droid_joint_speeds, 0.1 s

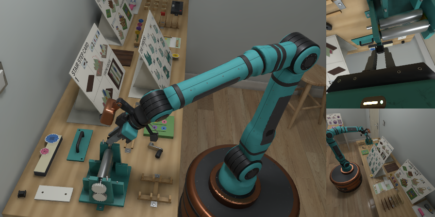R joints -7 -10 114 -28 43 45, 680 9 970, 59 -24 -77, 38 93 0, 22. Camera 801 752 1783, -28 -69 -66, -95 30 9

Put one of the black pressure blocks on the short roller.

[0.00, 0.00, 0.03, -0.01, -0.03, 0.01, 1.00]
